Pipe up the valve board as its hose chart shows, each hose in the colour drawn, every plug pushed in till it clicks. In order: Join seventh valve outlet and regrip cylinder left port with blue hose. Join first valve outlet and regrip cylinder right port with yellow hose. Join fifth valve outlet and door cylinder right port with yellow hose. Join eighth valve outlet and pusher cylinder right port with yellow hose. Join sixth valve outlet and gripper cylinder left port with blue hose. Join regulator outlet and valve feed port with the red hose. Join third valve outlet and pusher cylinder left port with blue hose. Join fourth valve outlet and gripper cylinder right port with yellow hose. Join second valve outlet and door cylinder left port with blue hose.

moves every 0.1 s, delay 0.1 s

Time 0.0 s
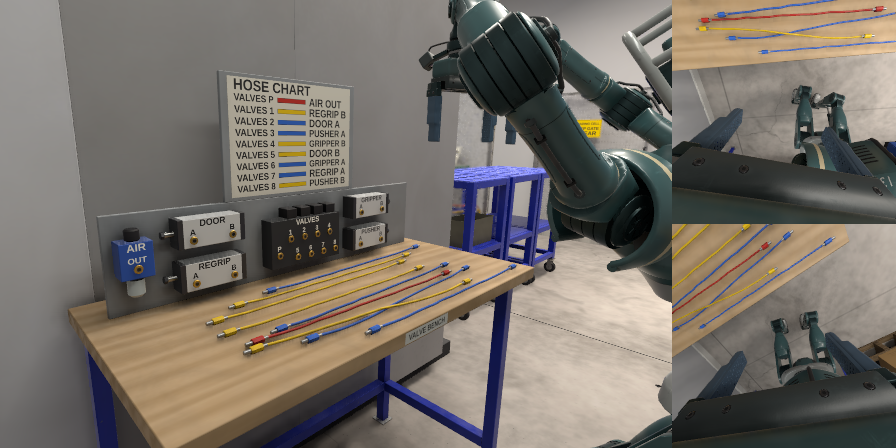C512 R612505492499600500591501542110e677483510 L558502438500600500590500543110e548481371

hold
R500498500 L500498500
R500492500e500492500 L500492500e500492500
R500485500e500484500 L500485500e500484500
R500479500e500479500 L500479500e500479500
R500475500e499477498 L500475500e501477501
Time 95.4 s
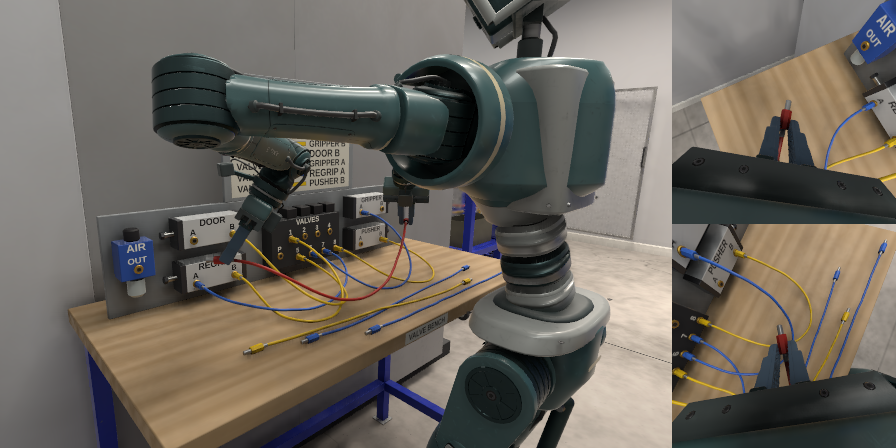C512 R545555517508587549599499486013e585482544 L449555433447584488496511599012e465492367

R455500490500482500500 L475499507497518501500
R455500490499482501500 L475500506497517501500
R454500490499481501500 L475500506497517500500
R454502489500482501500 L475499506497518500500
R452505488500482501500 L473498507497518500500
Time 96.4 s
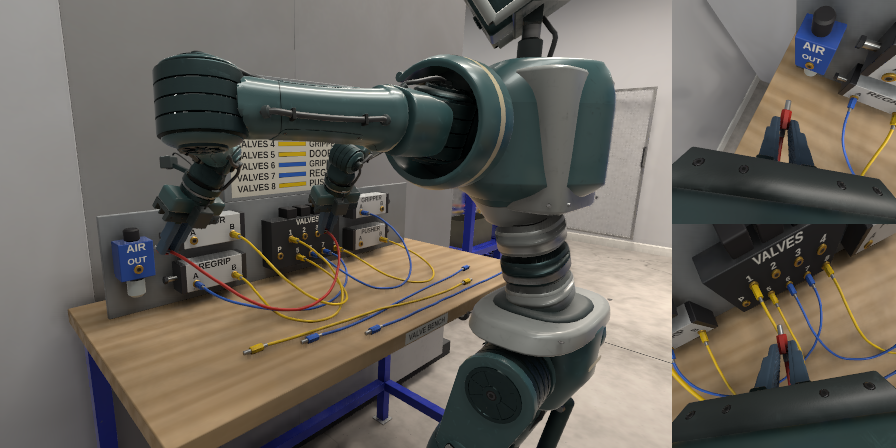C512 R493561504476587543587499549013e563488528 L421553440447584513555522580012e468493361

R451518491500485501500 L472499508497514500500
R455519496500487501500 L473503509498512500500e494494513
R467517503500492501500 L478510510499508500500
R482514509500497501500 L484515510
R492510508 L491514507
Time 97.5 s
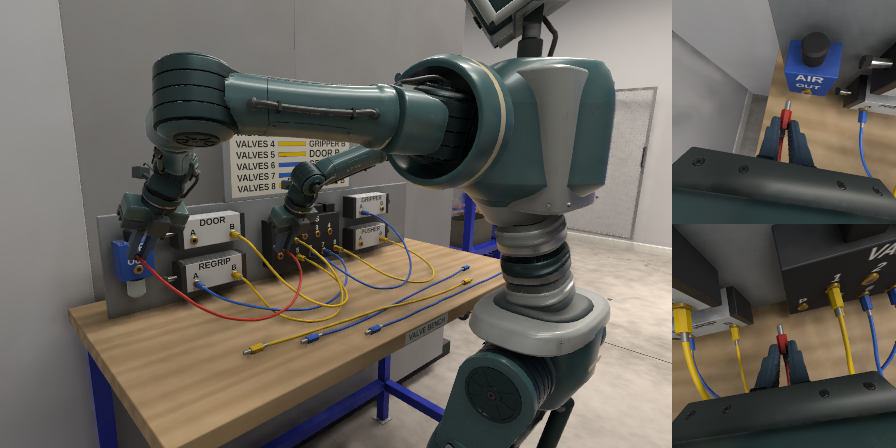C512 R469573504467587536574500567013e552501513 L404558446450584521570525566012e464491370

hold
hold
R502505505 L501505503
R505510511 L502512507
R509518518499499500500 L502521512
R511522522 L502526515
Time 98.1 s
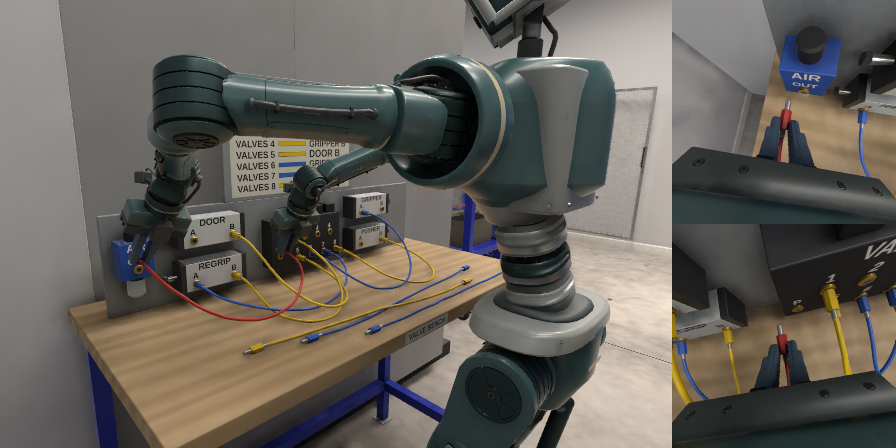C512 R471577508467587536574500567013e554502517 L405564449450584521571525566012e462492374

R507518520 L500520515
R501511517 L497512513
R497505511 L495505509
R495501507 L495502506
R495499505 L495500505
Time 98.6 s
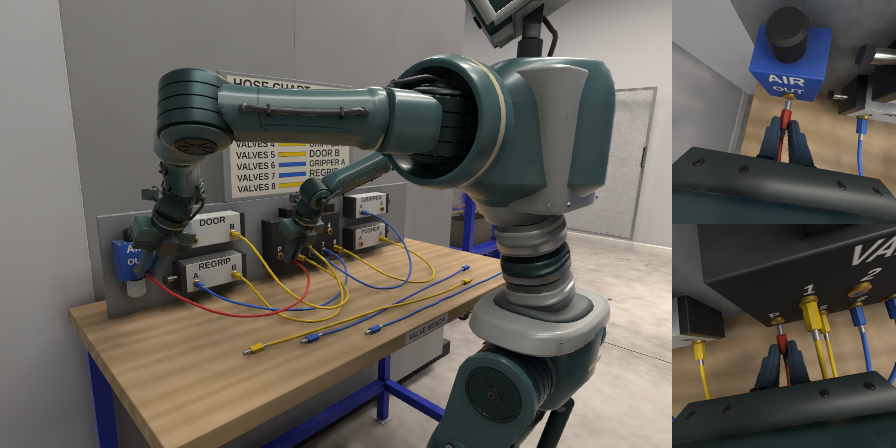C512 R472583516467588535574501568013e556506519 L404570455450584521570525566012e460494381

R496499504 L496499505
R497500504 L496500504
hold
L499500501
hold
R498500502 L499500501
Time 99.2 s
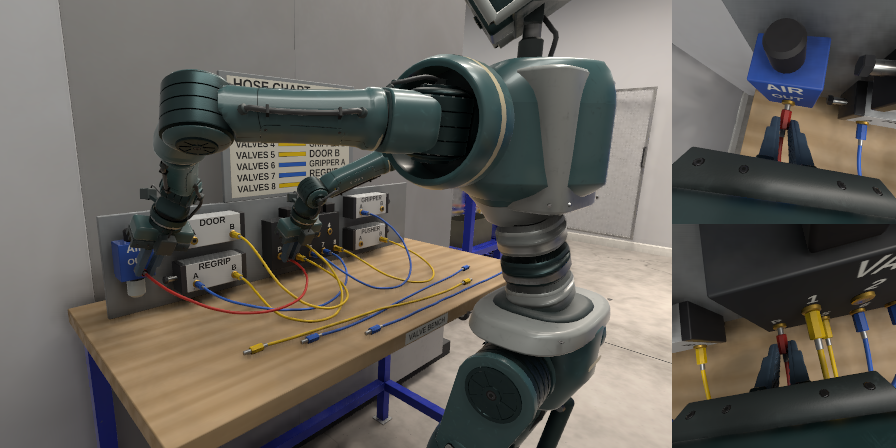C512 R471583517467588535574501568013e556506518 L402570456450584521570525566012e460494383

R496500505 L496500504
R493499508 L494500507
R492499509 L492500509
R491499510 L491500510
R492500509
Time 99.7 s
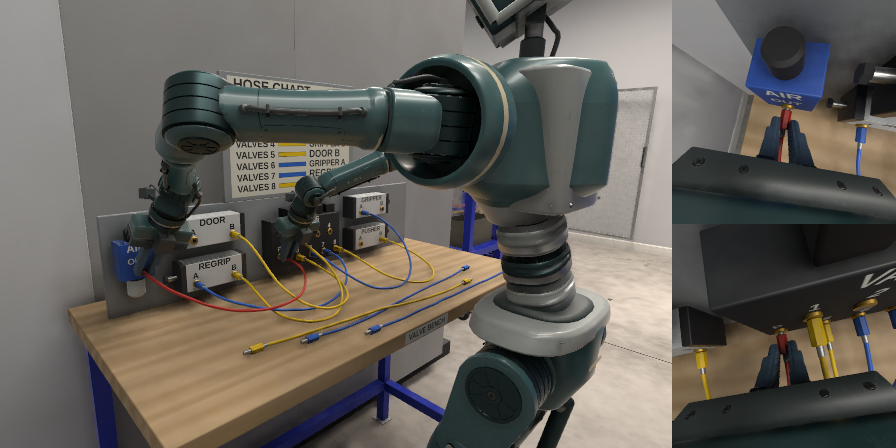C512 R469583519468588534574500568013e555507516 L401570458451585520570525567012e459494386

R494500507502500502500 L494500507
hold
hold
R498500503 L497500503
R500500500 L500500500
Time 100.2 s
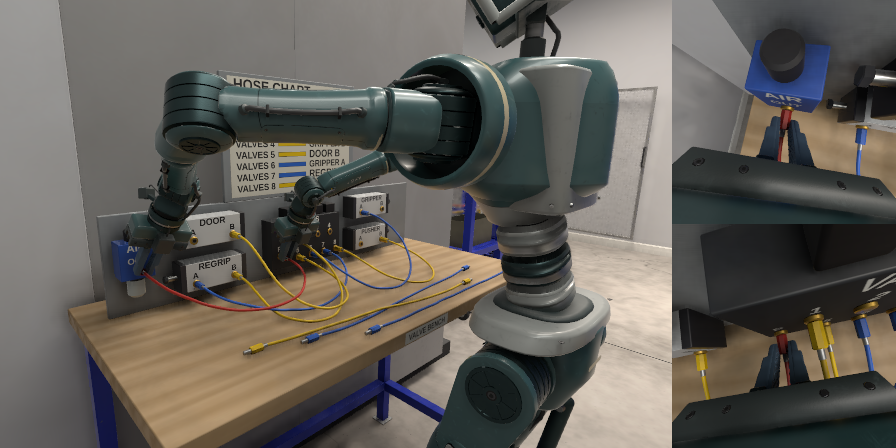C512 R469583519468588535574500568013e555507517 L401570458451585520570525566012e459494386

R501500500 L501499499
R501499500 L501499500
hold
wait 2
R501499500500500500514 L501499500500500501515
R501499500500500500508 L501499500500500501508
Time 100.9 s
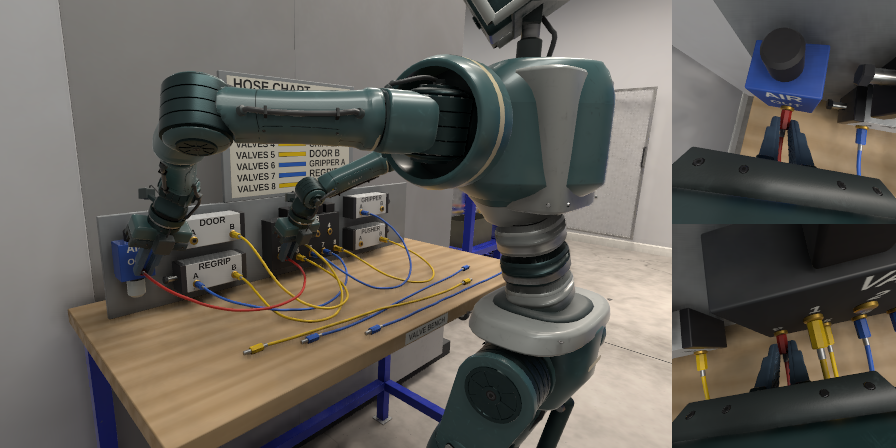C512 R469583519467587535574501568016e555507518 L401570458450584521570525566016e460494385

L501500499500500500500
hold
R500500499 L500499499
R502494497 L504491498
R505486496500501500500 L509482497
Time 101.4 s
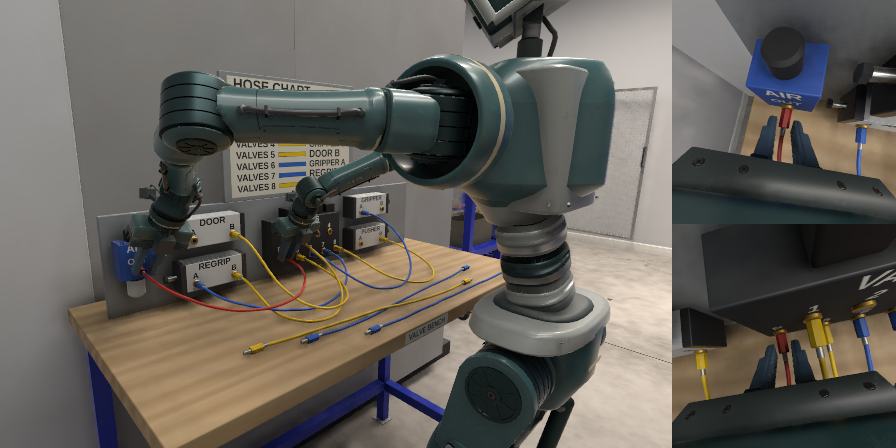C512 R470582518467587535574500568021e555506518 L402569457450584521570525566020e460494384

R513475495500503500500 L518474495500498500500
R523468496500505499500 L526471493501495500500e506489480
R535468502500508499500 L530482495502492500500e504493487
R544473509500511500500 L532498497502489500500e501499497
R548476513499513500500 L533506499502487500500
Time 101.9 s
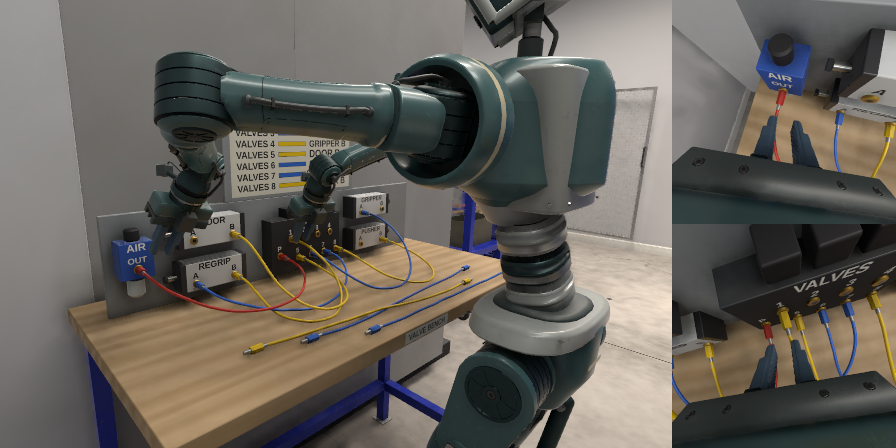C512 R485566519471587540581500558021e564492530 L416558455447583517562524575020e462490376

R549478513499514499500 L533508499502486499500
R551479513500515499500 L534507499503486499500
R552481514500515499500 L534506499503486500500
R553484515500516499500 L535507500502485500500
R553487516500516499500 L535508501502485500500
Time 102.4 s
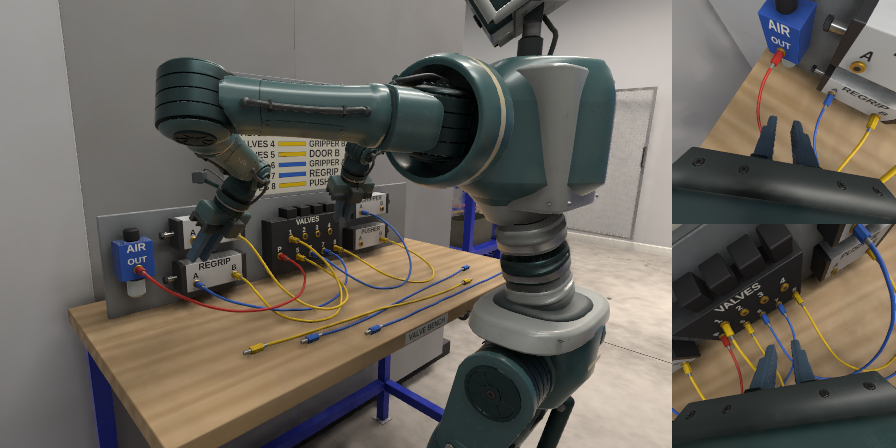C512 R513554526483587546594500534021e581482542 L435562454444583506539520590020e461491380

R553491517499516499500 L535507501503485500500
R554494517499517499500 L535507501503484500500e496502525
R555497518500517499500 L536507502503484499500e496500527
R555499519500517499500 L535507503503484499500e497504528
R554502519500517499500 L535507503503483500500
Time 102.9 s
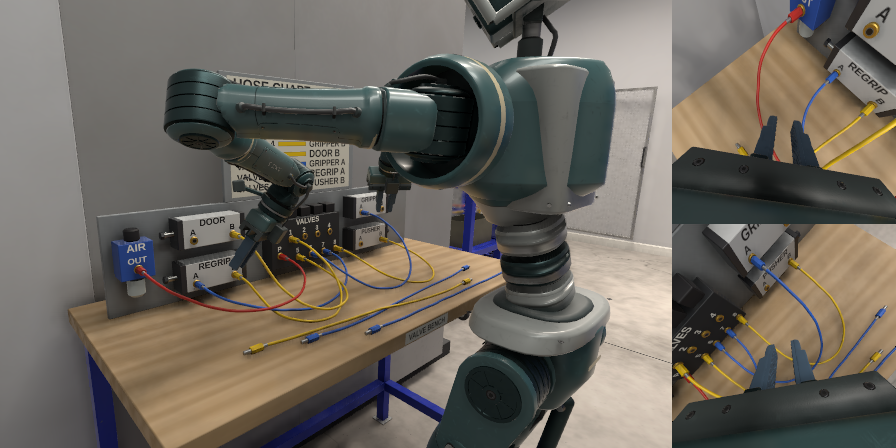C512 R543551536498587549600500504021e602479550 L455566455445583494511514598020e458493394

R554505519500517499500 L535507503503483500500
R554508519500517499500 L536507504503484499500
R553509518500517499500 L535507503503484500500
R553511516500516499500 L535507502503484500500
R552513515500516500500 L536507501503485499500
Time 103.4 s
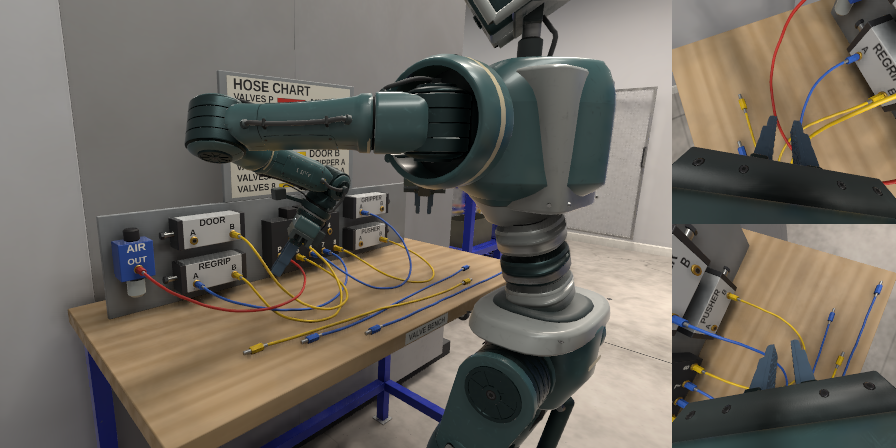C512 R572555546514587547596499473021e628484553 L475570457448584482479508597020e459500411

R552515513500515500500 L536507500503485499500e508504532
R552517512500514499500 L536508499502486500500e509494536
R552519510500514499500 L536508498502486500500e510498533
R551520508500513499500 L536508497502487500500e511502530
R550522507500512499500 L536508495502488499500e513502529
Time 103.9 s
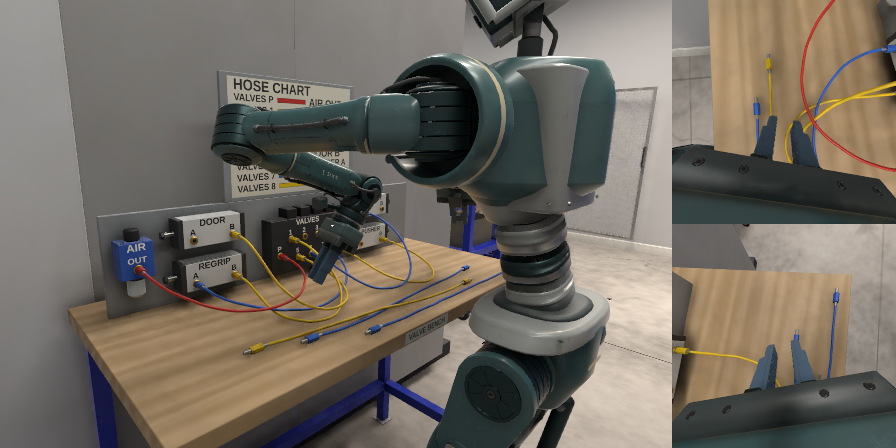C512 R598563551525587542586499449021e650490548 L493574456454585474456504590020e463500425

R550524506501512500500 L537508495503488499500e512508524
R550524506501512500500 L537508495503488500500e514511524
R550523506500512500500 L536509494502488500500e517506527
R549524505500511500500 L535511494502488500500e516508524
R545525503500510499500 L533512495502489499500
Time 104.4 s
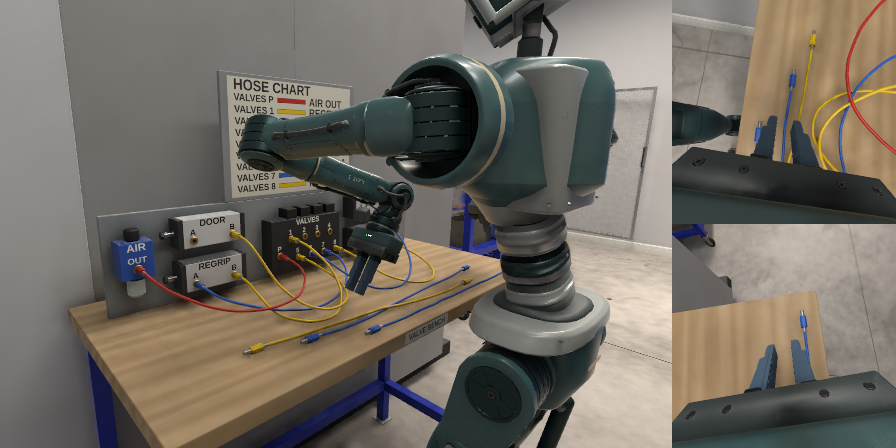C512 R629578555535587535571499429021e678499528 L515580453461586467435499576020e473505443

R530525500500507499500 L524517494501493499500
R516524497 L513521494
R506517497e494492507 L506516496e503509503
R502509498 L502509498e502506500
L501504499
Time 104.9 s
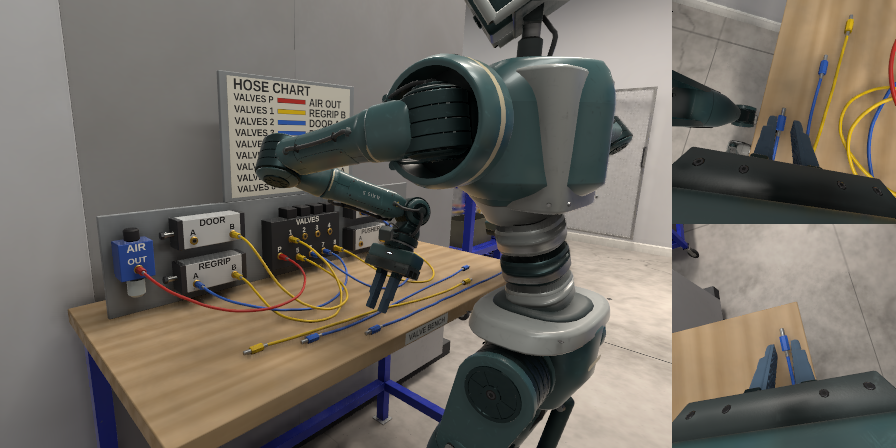C512 R638588554538587532566499425021e679498527 L523588451463587466431499572020e477512447

hold
hold
hold
hold
R501508502 L501508502
R501517504500499500500 L502516504500501500500
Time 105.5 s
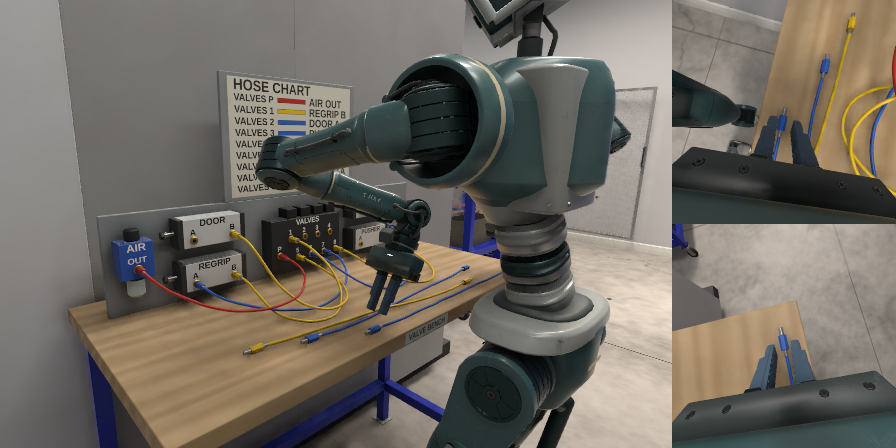C512 R638590554538587532566499425021e678499528 L523589451464587466431499572020e478514447

R501520504 L501519503
R501518502 L501519501
R500514500 L500515500
R500509500 L500509500
R500505500 L500505501
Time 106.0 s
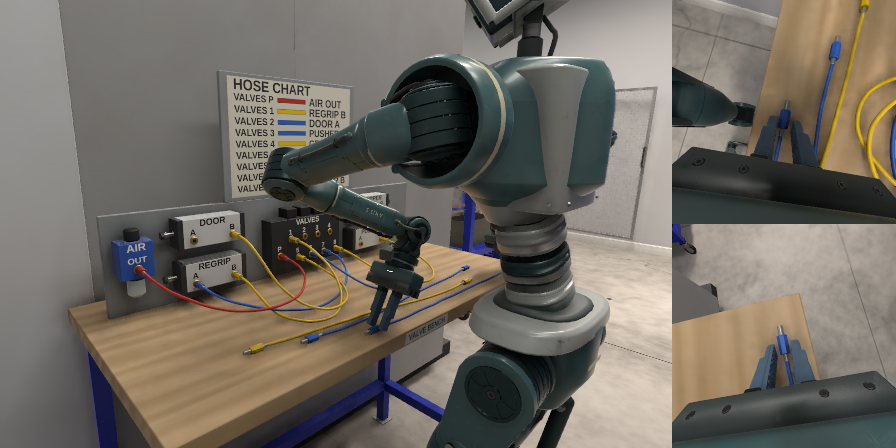C512 R638598555538587532567499426021e673500532 L523598452463587466431499573020e480518447

hold
R500502500
R500502500500500500479 L500501500500500500479
hold
hold
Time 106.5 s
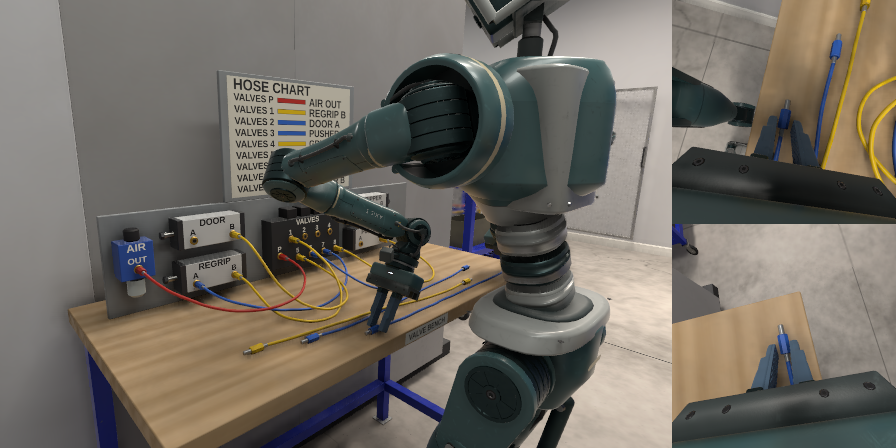C512 R638598556538586534567500426014e673500533 L523598452463586466431500573013e480519447

L500501500
R502502499499500500500
hold
hold
R501493498 L500492500
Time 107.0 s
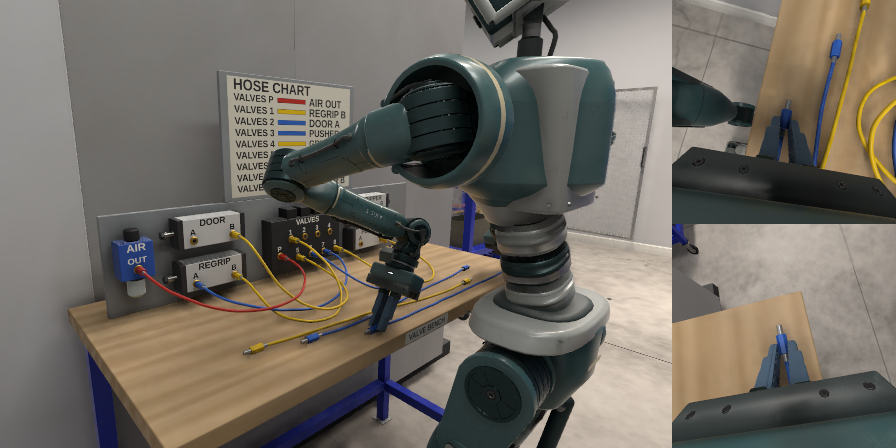C512 R638598556537587533567500426013e673500533 L523598452463586466431499573012e480519447

R500482498499500500500 L501481502501501500500
R494466500500497502500 L499466506501503500500
R488456501500494503500 L497457510500506500500
R479455504500490505500 L494455516499511500500
R473458506500486507500 L491458522499515500500e502455510
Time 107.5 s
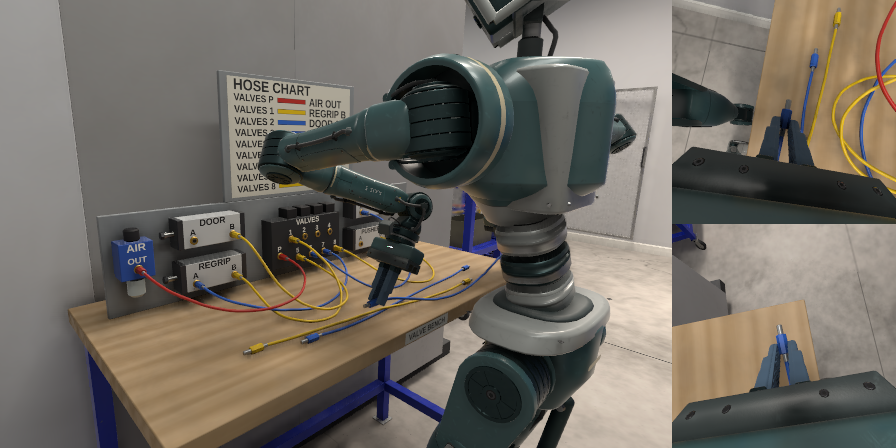C512 R633580556530588536573503432013e682497523 L522580456460587471439499579012e478507449

R470462507501484508500e507497491 L490463524500517501500e504454509
R469467508501483509500e507498490 L490467524500517501500
R469472507500483509500e506502492 L490472525499516500500
R468474507500484509500 L489475526500517500500
R469479507500484509500 L489480526500517500500
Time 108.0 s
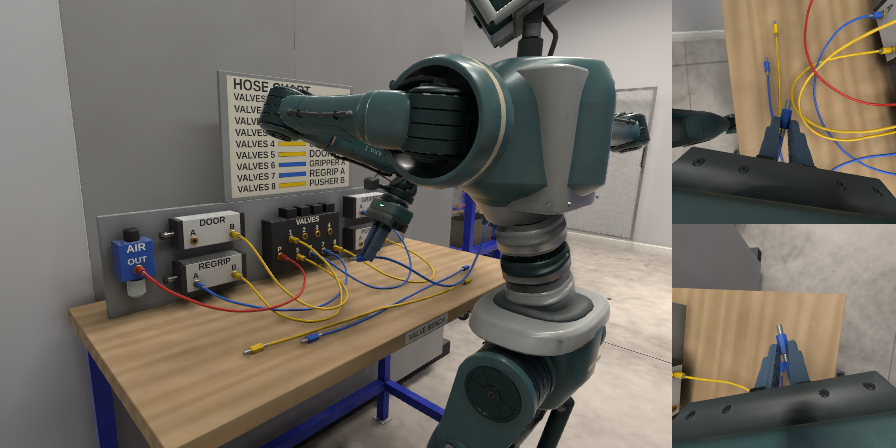C512 R616562560503591541589516458013e685497518 L517562470453587484468500595012e479488450

R469482507501484509500 L490483526500517500500
R469486507501484509500 L491487526500517500500
R468490506500484509500 L491491525500517500500
R468494506500484509500 L490495526501517500500
R468497506501484509500 L490499526501517500500
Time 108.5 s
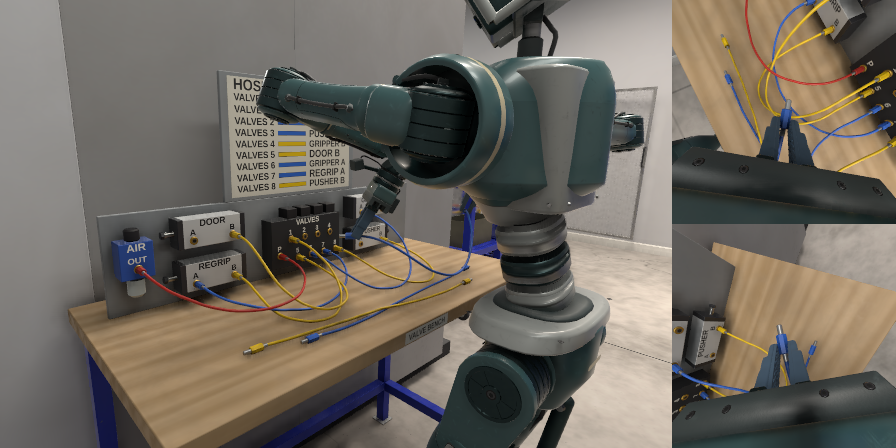C512 R598556563475589538594532487013e683497521 L511555484450587500500500600012e478482449

R469499506501483509500 L491500526500517500500
R469499505500483509500 L491500526500517500500
R469500505500484509500 L491500526500517500500
R469503505501485508500 L491500527500517500500e496503496
R467507505501484508500 L491500528501517500500e496504496
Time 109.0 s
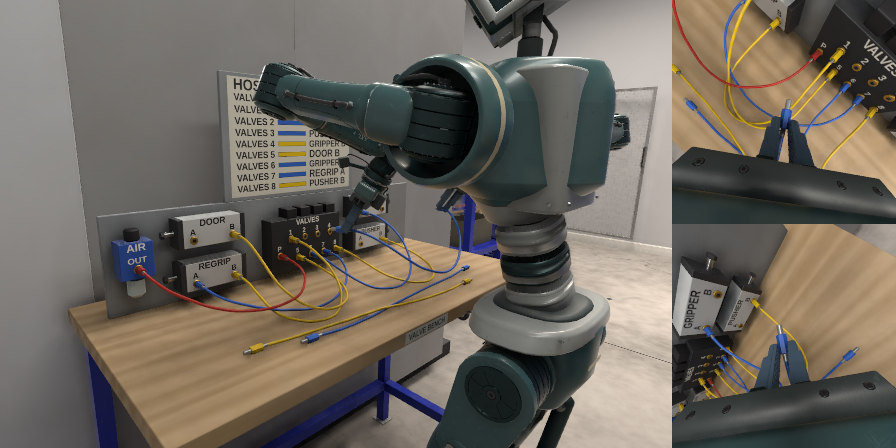C512 R583556566452583528588546513013e679497526 L507555498452587514529500596012e477481447

R465511506500484509500 L490500529501517500500e496503496
R464516506500484509500 L489500530500518500500
R464520506501484508500 L490500531500517500500
R462524507501484508500 L490500532500517500500
R462529507501485508500 L489501533500517500500
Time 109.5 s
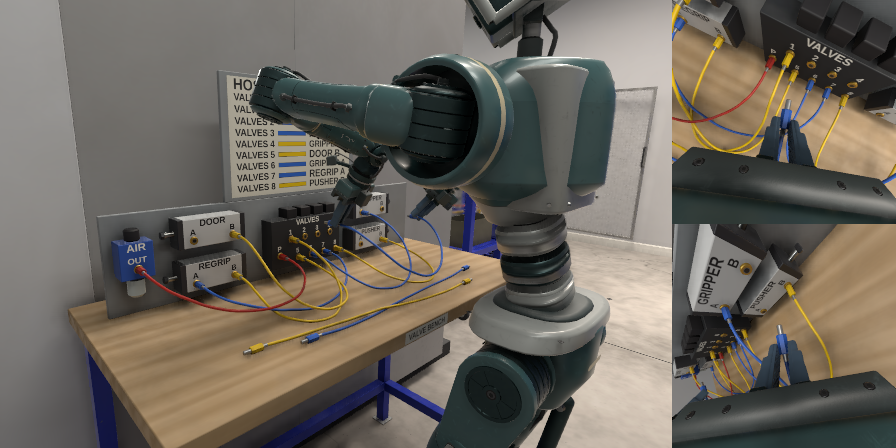C512 R560566569432573508569560541013e663499541 L501555516461587530561500579012e476483446

R465533508501488507500e461516521 L488504530500514500500
R469535508501491504500e465522515 L488507525500509500500
R476531506500495502500e474530507 L489509518501505500500
R484526504e483531501 L491510512
R493517502e493520498 L495506506
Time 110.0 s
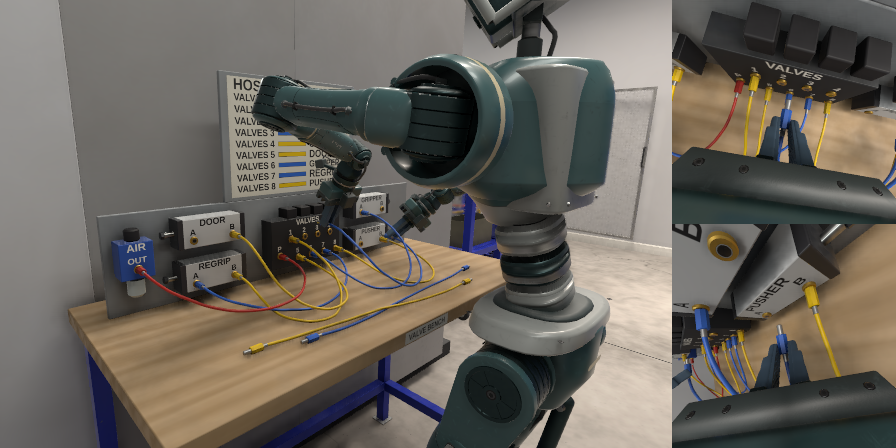C512 R545583573426567497557565550013e647512547 L494559529466587537573500568012e476487448

R497509501e496511499 L498503502
R499503501 L499501501
hold
hold
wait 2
R494501497 L502505504
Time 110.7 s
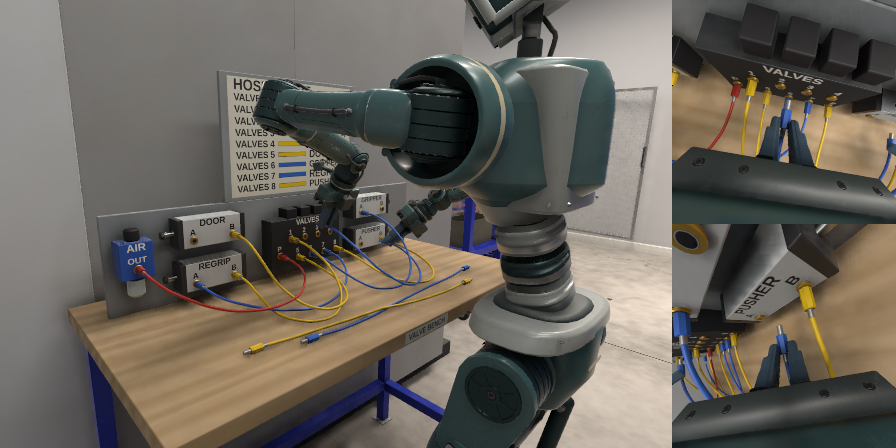C512 R544585573426567498557565550013e646515547 L494560529466587537573500569012e477488448

R486502493 L504511509
R477504489500499500500 L506518515
R473505487 L507522519500500499500
R476503492 L504517518
R483501499 L499510515
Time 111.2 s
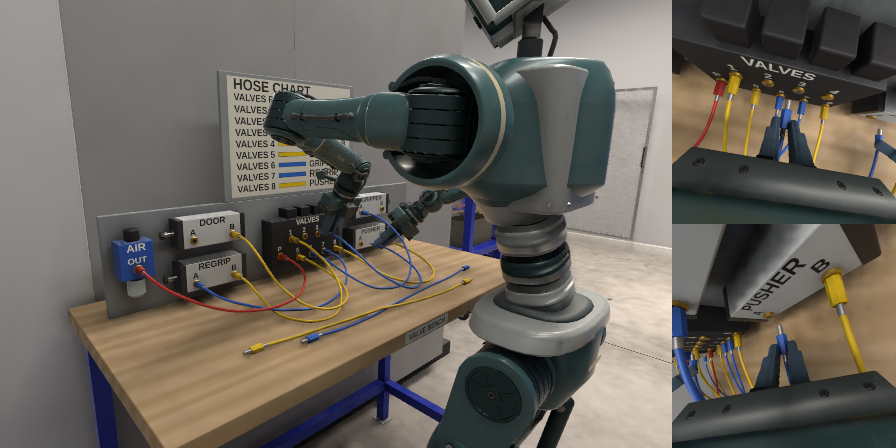C512 R534587569426567497557565550013e637517549 L496569537466587536573500569012e483495455

R490501503 L496504510
R493500504 L495501506
R495500505 L495499505
R496500505 L496500505
R497500504 L497500504
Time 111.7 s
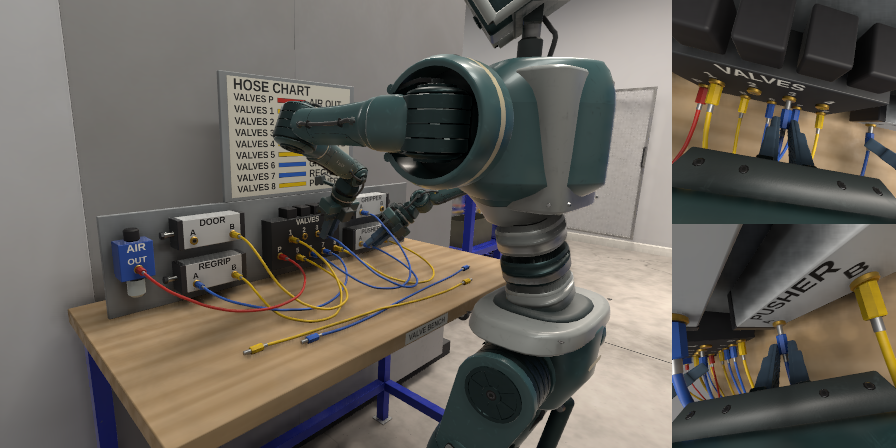C512 R529587570426567497557565550013e633518549 L494570541467587536573499569012e485497457

hold
hold
hold
R496500505 L496500504
R493500508 L493500507
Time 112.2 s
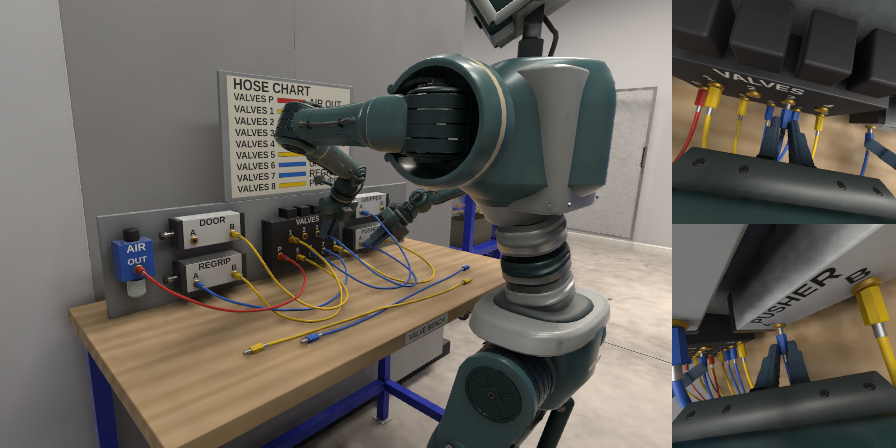C512 R529587571426567497557565550013e633519549 L494570542467587536573499569012e485497457

R492500509 L492500509
R491500509 L491500510
R492500509 L492500509
hold
hold
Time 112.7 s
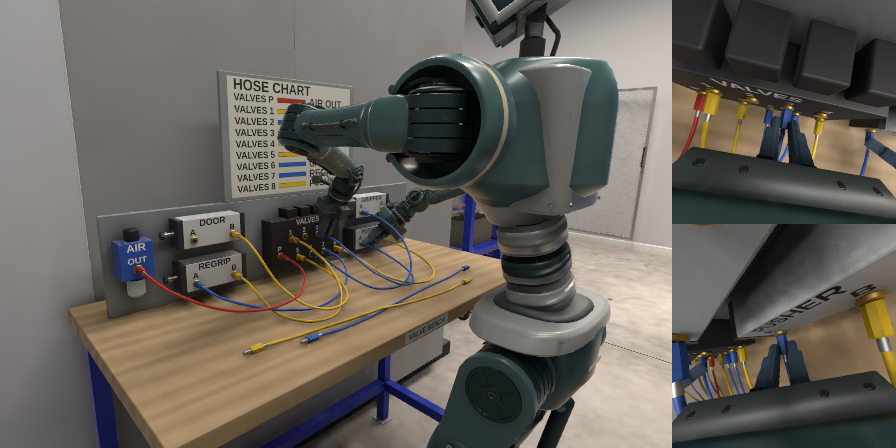C512 R527587572427568496557565551013e630520549 L492570543467588535573500569012e486498458

hold
R497500503 L497500503
R500500500 L500500500
R501500499 L501500499
hold
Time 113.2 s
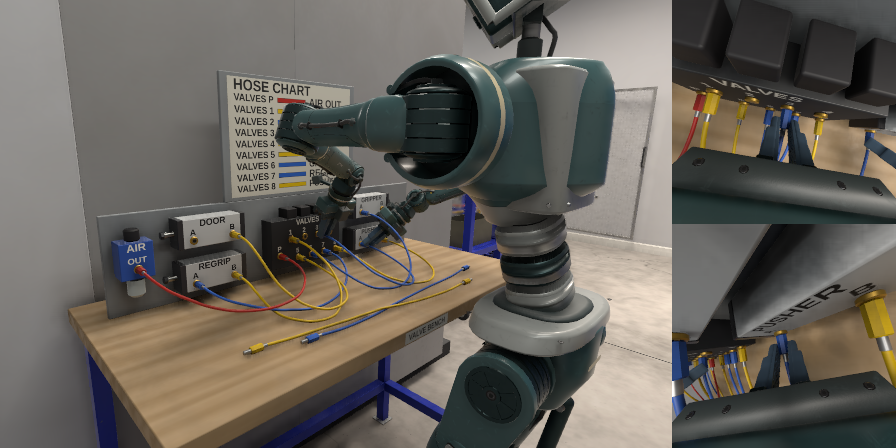C512 R527587572426567497557565550013e632519550 L492570543467587536573499569012e485497457

hold
hold
hold
L501499499
L502499499
hold
hold
L500499500
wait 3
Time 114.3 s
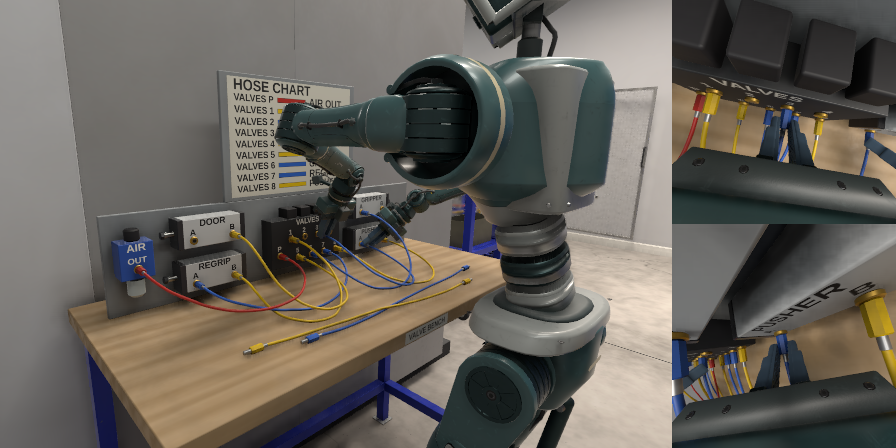C512 R527587572426567497557565550013e632519549 L492570543467587536573499569012e485497457

R501499499500499500514 L500500499500500500514
R501499499500499500508 L500500499500500500508
R501499499500500500500
L500500500
R502498500 L501498500
R508492501 L503494498
